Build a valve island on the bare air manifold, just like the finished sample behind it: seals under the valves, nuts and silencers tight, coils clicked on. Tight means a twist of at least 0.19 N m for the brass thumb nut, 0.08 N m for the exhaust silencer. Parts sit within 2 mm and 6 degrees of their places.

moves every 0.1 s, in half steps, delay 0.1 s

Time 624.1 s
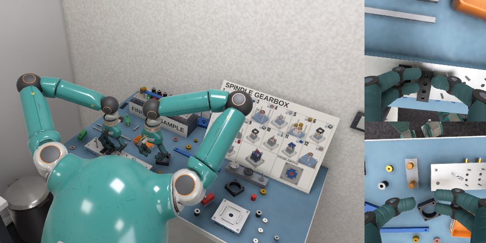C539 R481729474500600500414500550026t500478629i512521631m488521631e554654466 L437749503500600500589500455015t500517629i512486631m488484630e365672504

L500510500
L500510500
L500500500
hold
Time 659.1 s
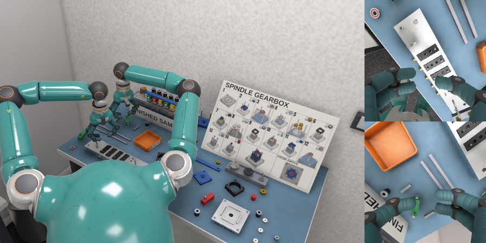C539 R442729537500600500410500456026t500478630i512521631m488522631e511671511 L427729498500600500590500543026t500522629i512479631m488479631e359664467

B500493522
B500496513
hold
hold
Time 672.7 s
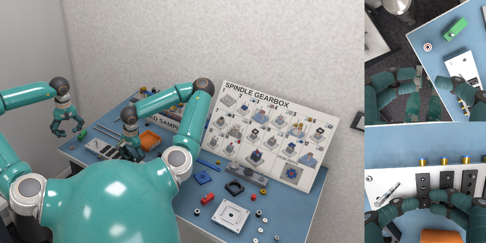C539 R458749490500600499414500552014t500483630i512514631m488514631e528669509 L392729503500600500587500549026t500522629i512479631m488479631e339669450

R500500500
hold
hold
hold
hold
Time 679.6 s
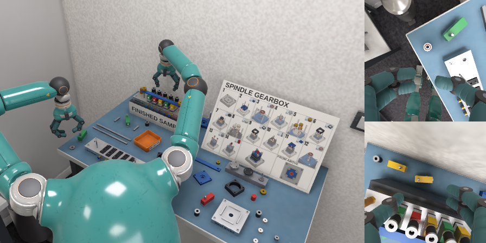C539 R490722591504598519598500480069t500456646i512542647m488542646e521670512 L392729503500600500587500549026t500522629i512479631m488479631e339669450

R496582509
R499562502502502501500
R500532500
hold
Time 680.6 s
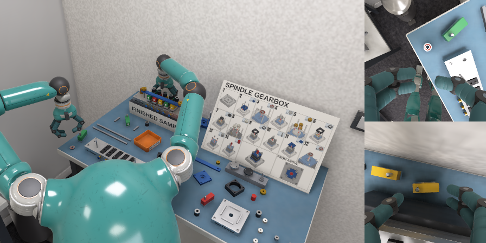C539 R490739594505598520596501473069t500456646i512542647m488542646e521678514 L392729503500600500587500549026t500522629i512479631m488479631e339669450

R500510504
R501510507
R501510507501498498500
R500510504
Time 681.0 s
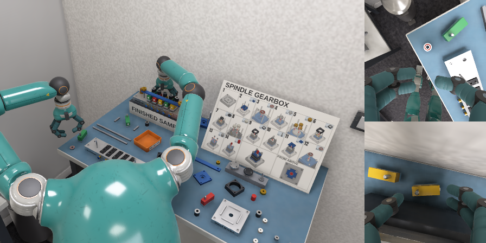C539 R490741595505598520596500473069t500456646i512542647m488542646e519680515 L392729503500600500587500549026t500522629i512479631m488479631e339669450

R500512500
R500512500
R500512500
R500510500
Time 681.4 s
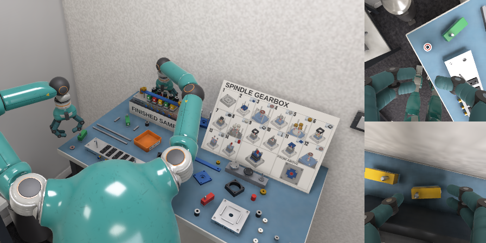C539 R490744595506598521597500474069t500456646i512542647m488542646e519681516 L392729503500600500587500549026t500522629i512479631m488479631e339669450

R500510500
R500512500
R500512500
R500512500
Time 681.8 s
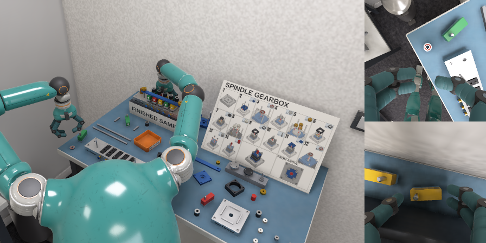C539 R490746595506598521597500474069t500456646i512542647m488542646e520682516 L392729503500600500587500549026t500522629i512479631m488479631e339669450

R500512500
R500512500
R500510500
R500510500
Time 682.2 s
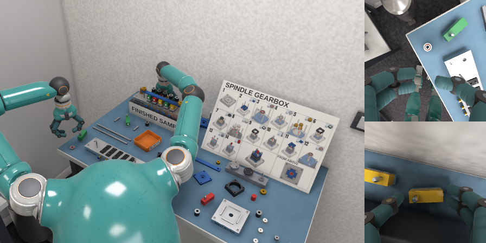C539 R490748595506598521597500474069t500456646i512542647m488542646e520683516 L392729503500600500587500549026t500522629i512479631m488479631e339669450

R500510500
R500508500
hold
hold
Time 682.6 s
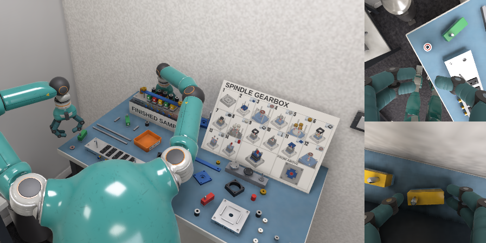C539 R490750595506598521597500474069t500456646i512542647m488542646e520684516 L392729503500600500587500549026t500522629i512479631m488479631e339669450

Rt500502500i500498500m500498500
Rt500505500i500495500m500495500
hold
Rt500505500i500495500m500495500
Rt500505500i500495500m500495500
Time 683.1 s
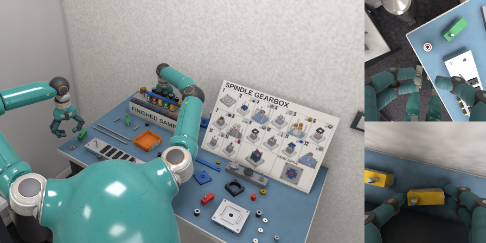C539 R490750595506598521597500474060t500461646i512538647m488538646e520684516 L392729503500600500587500549026t500522629i512479631m488479631e339669450

Rt500505500i500495500m500495500
Rt500505500i500495500m500495500
Rt500501500i500499500m500499500
Rt500505499i500497500m500497500
Rt500509498i500494499m500494499
Rt500512497i500491498m500491498
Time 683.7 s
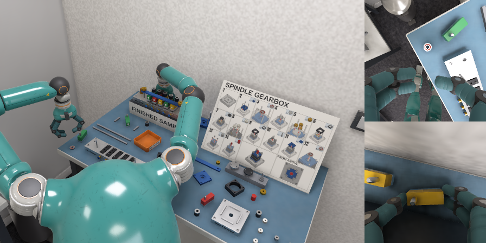C539 R490750595506598521597500474053t500465646i512535647m488535647e520684516 L392729503500600500587500549026t500522629i512479631m488479631e339669450

R500476500
R500442500t500512498i500490499m500490499
R498416499i500491499m500491499
R499408497e483460493
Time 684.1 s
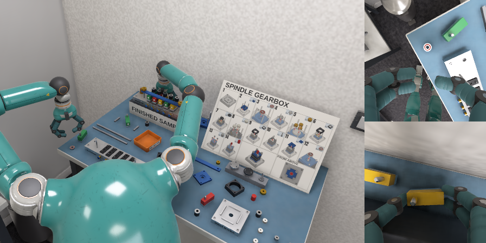C539 R490745595506598521597500474051t500466645i512534646m488534646e520682516 L392729503500600500587500549026t500522629i512479631m488479631e339669450

R497400492498492499500e483456489
R493392484498480499500e491456486
R489392474500468500500e503452482
R487392467500458500500
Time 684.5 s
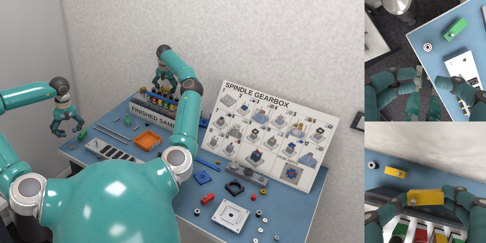C539 R489723594504598520598500481051t500466645i512534647m488534647e517673513 L392729503500600500587500549026t500522629i512479631m488479631e339669450

R487414467500460500500
R489446474500466500500
R487474473500464500500
R486490466500456500500
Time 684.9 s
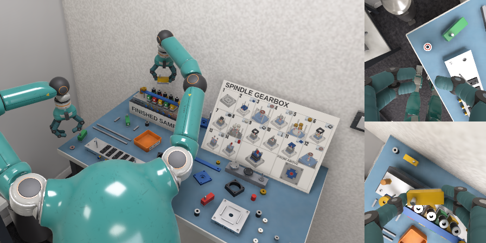C539 R486705587498598521600500509051t500466645i512534647m488534647e520665509 L392729502500600500587500549026t500522629i512479631m488479631e339669450

R479498455500444500500
R475500445500430500500
R474500442500426500500e538496485
R475500445500428500500
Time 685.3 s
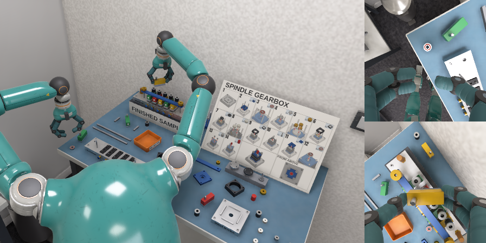C539 R481704576489598518583499555051t500466645i512534647m488534647e531664506 L392729503500600500587500549026t500522629i512479631m488479631e339669450

R476502452500436500500
R480508458498444499500
R477514454498440499500
R474520446499428502500
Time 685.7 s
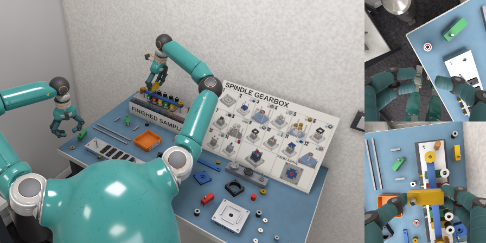C539 R476705566483598511550499587051t500466645i512534647m488534647e535666505 L392729503500600500587500549026t500522629i512479631m488479631e339669450

R471522439500420500500e514508497
R469526438500418500500e506506500
R469524438500418500500e500508504
R470524441500420500500e497512507
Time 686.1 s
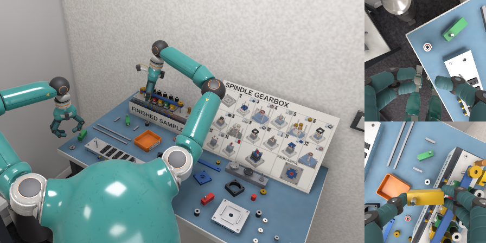C539 R470709554479598501500499600051t500466645i512534647m488534647e537667504 L392729503500600500587500549026t500522629i512479631m488479631e339669450

R469526438498418499500e492512510
R468524440498420499500e487510510
R468526440500420500500e483506510
R469526438500420500500
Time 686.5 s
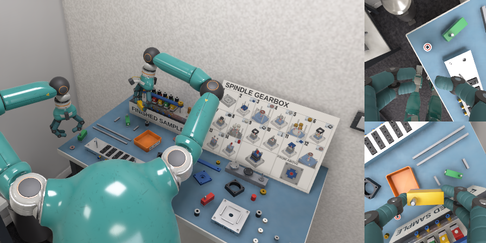C539 R463715539484598487437500578051t500466645i512534647m488534647e535670507 L392729503500600500587500549026t500522629i512479631m488479631e339669450

R469524438500418500500
R467526437500418500500
R469526438500418500500
R468524440500420500500e462506515
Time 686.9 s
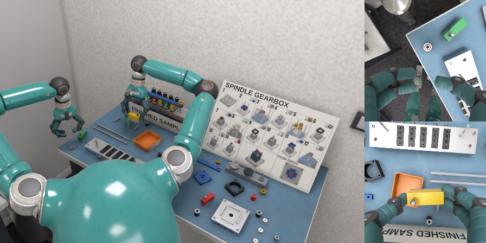C539 R457720527493598481406500535051t500466645i512534647m488534647e531672509 L392729503500600500587500549026t500522629i512479631m488479631e339669450

R467524437500420500500e456500513
R468526435501420498500
R469526438501420498500
R467524437498418499500
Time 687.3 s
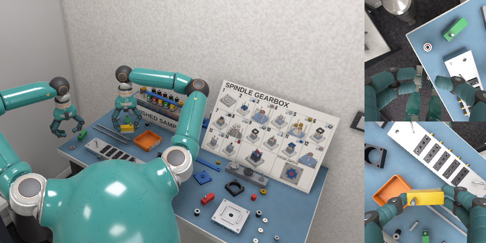C539 R449727511507598481405500468051t500466645i512534647m488534647e519673513 L392729503500600500587500549026t500522629i512479631m488479631e339669450

R468524440498422499500e444506510
R473524444500430500500e448506507
R479534455500444500500e458512507
R486544471499462502500
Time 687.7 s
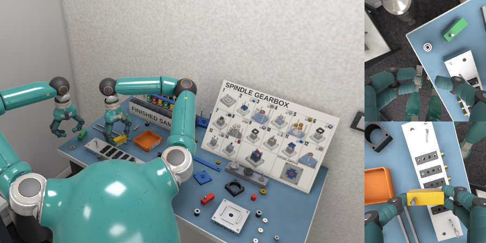C539 R443732499516598487437500422051t500466645i512534647m488534647e508676515 L392729503500600500587500549026t500522629i512479631m488479631e339669450

R491536486499480502500
R498514495
R501502498
R500500500500500500500
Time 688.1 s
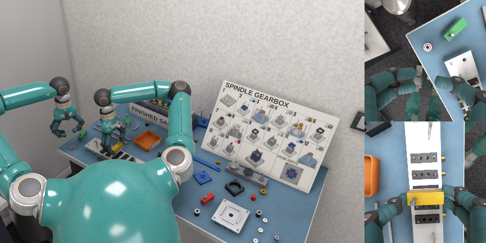C539 R442738496517598489448500415051t500466645i512534647m488534647e506678516 L392729503500600500587500549026t500522629i512479631m488479631e339669450

hold
hold
R500502500
R500506500
R500510500500498500500
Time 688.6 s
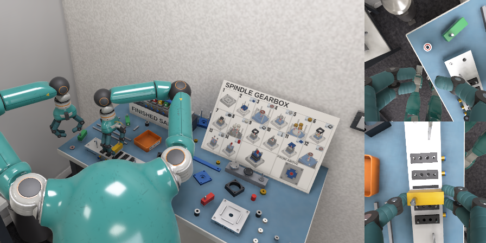C539 R442738496517598489448500415051t500466645i512534647m488534647e506678516 L392729503500600500587500549026t500522629i512479631m488479631e339669450

R500512500
R500512500
R500510500
R500510500
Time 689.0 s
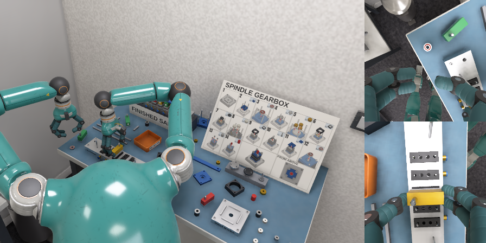C539 R442741496517598489449500414051t500466645i512534647m488534647e505680517 L392729503500600500587500549026t500522629i512479631m488479631e339669450

R500510500
R500510500
R500508500
R500500500
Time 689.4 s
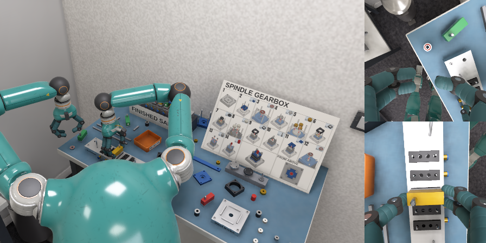C539 R442743496517598489449500414051t500466645i512534647m488534647e505681517 L392729503500600500587500549026t500522629i512479631m488479631e339669450

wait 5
Rt500510498
Rt500505499i500496499m500496499
Rt500499500i500501500m500501500
Rt500498500i500502500m500502500
Rt500497500i500503500m500503500
Rt500497500i500504500m500504500
Rt500495500i500504500m500504500
hold
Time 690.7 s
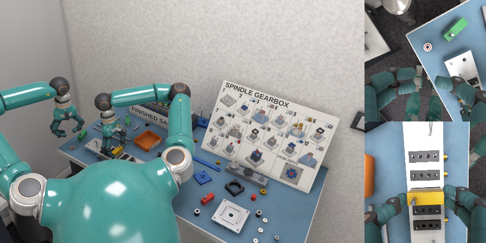C539 R442743496517598489449500414057t500463645i512537647m488537647e506681517 L392729503500600500587500549026t500522629i512479631m488479631e339669450

hold
R498478499t500499500
R498444499
R498426495
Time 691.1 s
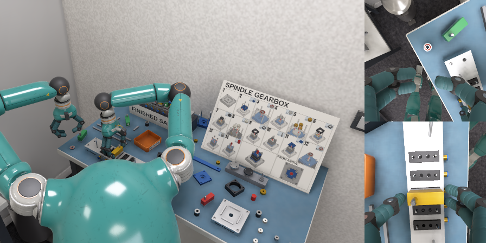C539 R442739496517598489449500414064t500459645i512540647m488540647e506678516 L392729503500600500587500549026t500522629i512479631m488479631e339669450

R494426489501500503500
R482446469507500509500
R467468442511500515500e484464487
R460482428511498520500e472464484
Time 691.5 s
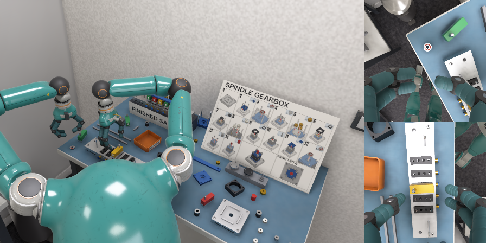C539 R439726491512599493448500414064t500459645i512540647m488540646e503671514 L392729503500600500587500549026t500522629i512479631m488479631e339669450

R461488431511500520500
R473494450509500514500
R489498480
R497500497499500502500
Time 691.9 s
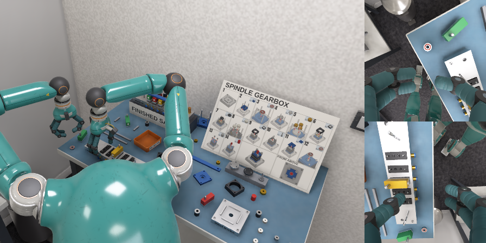C539 R432724478501600501449501414064t500459645i512540647m488540646e499666511 L392729502500600500587500549026t500522629i512479631m488479631e339669450

hold
hold
B500500498
B500501493
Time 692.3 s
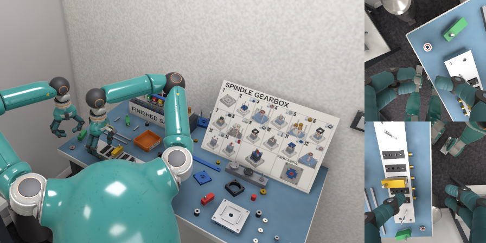C539 R431724478500600500449500414064t500459645i512540647m488540646e499666511 L392729503500600500587500549026t500522629i512479631m488479631e339669450

B500502485
B501502477
B501503470
B501504464
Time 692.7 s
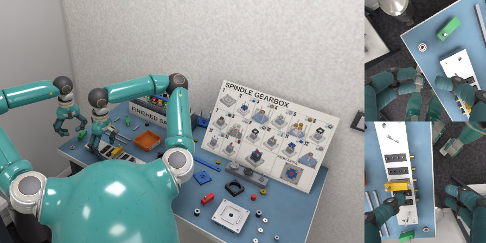C539 R434724479501600500445500416064t500459645i512540647m488540646e503667510 L396729505500600500589500545026t500522629i512479631m488479631e341669455

B501504457
B502505451
B502505444
R500500500 B502506439
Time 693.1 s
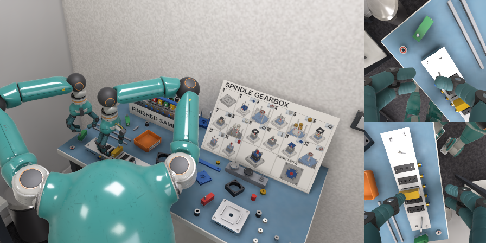C539 R444724482500600500434500425064t500459645i512540647m488540646e518667500 L410729513500600500595500531026t500522629i512479631m488479631e349669474

B502506434
B502507429
B502507426
B503508422
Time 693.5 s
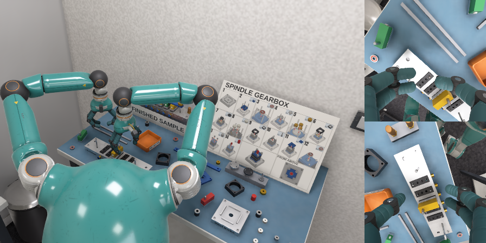C539 R458724483500600500420500440064t500459645i512540647m488540646e535667485 L431729520500600500599500511026t500522629i512479631m488479631e364669495

B503508420
B503508418
B503508417
B503508416
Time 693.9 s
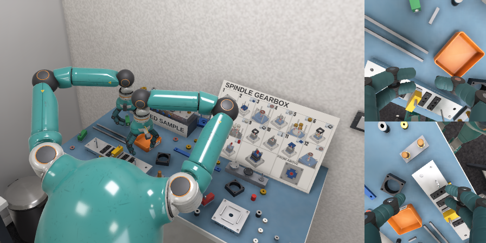C539 R473724481500600500409500459064t500459645i512540647m488540646e547667470 L454729523500600500600500490026t500522629i512479631m488479631e381669510

B503508415
B502508417
B502508418
B503508419
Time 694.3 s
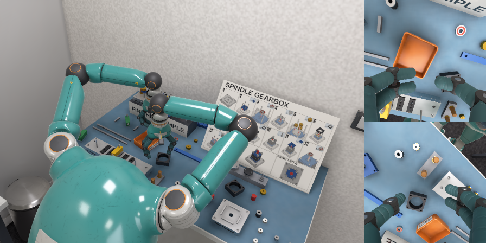C539 R489724474500600500401500483064t500459645i512540647m488540646e558667445 L482729520500600500594500466026t500522629i512479631m488479631e407669526

B503508422
B503508425
B502507429
B502506435
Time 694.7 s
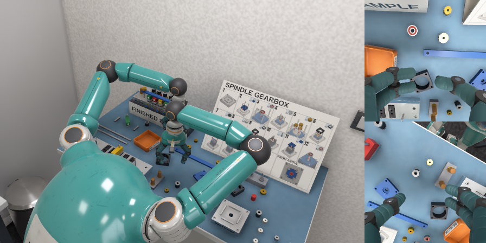C539 R503724465500600500400500507064t500459645i512540647m488540646e563667420 L506729511500600500583500444026t500522629i512479631m488479631e435669534

B502506440
B502506444
B501505450
B501504457
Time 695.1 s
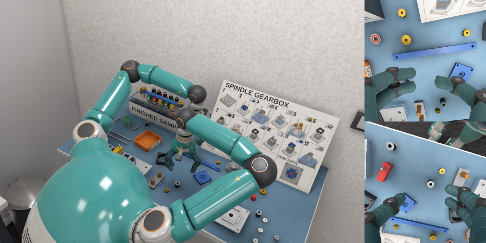C539 R512724454500600500404500527064t500459645i512540647m488540646e561667396 L525729499500600500570500429026t500522629i512479631m488479631e462669536

B501503463
B501503471
B501502478
B501502485
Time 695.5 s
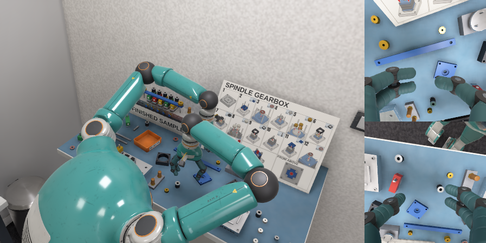C539 R516724449500600500407500536064t500459645i512540647m488540646e560667388 L533729492500600500563500422026t500522629i512479631m488479631e472669535

B500501492
hold
hold
hold
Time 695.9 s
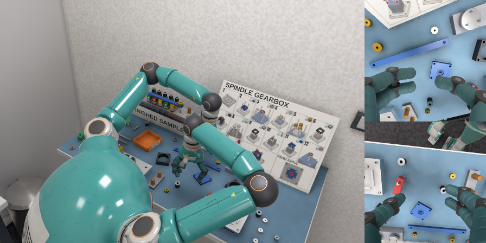C539 R517724447500600499408500539064t500459645i512540647m488540646e559667385 L535729489500600500561500420026t500522629i512479631m488479631e475669534

hold
Lt500500501m500499500
Lt500507508i500493507m500493507
Lt500523516i500476515m500476515
Lt500537516i500463516m500463516
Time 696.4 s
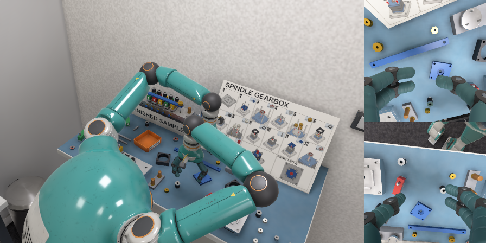C539 R517724447500600499408500538064t500459645i512540647m488540646e559666385 L535729489500600500561500420043t500530638i512470639m488471639e475669534

Lt500540509i500460509m500460509
Lm500473502
Lt500518498i500484499m500484499
Li500492498m500492498
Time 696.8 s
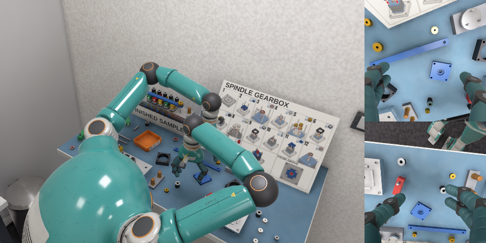C539 R517724447500600499408500538064t500459645i512540647m488540646e559666385 L535729489500600500561500420119t500569647i512432648m488432648e475669534

hold
L498498506500494500500t500495499i500504499m500504499
L484488530500474500500t500488500i500512500m500511500
L471476557500454500500t500489500i500512500m500512500
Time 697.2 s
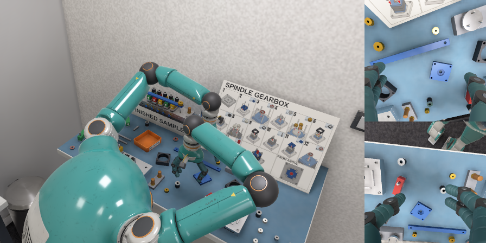C539 R517724447500600500408500538064t500459645i512540647m488540646e559667385 L534728492500600500567500426119t500569646i512433647m488433647e473669536

L459468576500438500500t500490500i500511500m500511500
L453464589500426500500t500493500i500511500m500511500
L452462593500422500500t500494500i500511500m500511500
L452462593499422502500t500495500i500511500m500511500e423492521
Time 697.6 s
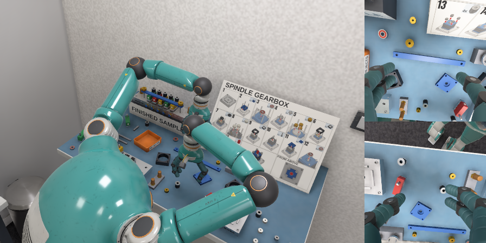C539 R517724447500600500408500538064t500459645i512540647m488540646e559667385 L525722508500600500592500462096t500559646i512445647m488445647e461668541

L453462591499422502500t500494500i500510500m500511500e427494516
L453464591500424500500t500493500i500504500m500504500e435500513
L452466593500424500500t500491500i500504500m500504500
L453466591500424500500t500491500
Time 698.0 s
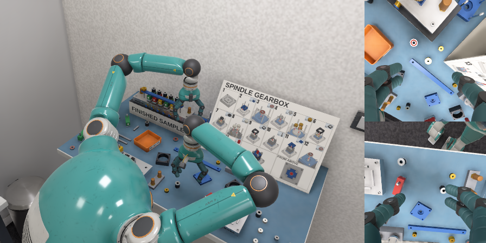C539 R517724447500600500408500538064t500459645i512540647m488540646e559667385 L515714528501600500598500519079t500552646i512455647m488455647e445667545

L453472591501422503500t500499500i500505500m500505500
L452478593501422503500t500489499i500513499m500513499
L452486593500424500500t500498500i500501500m500500499
L453494591500424500500t500495499i500502499m500502499
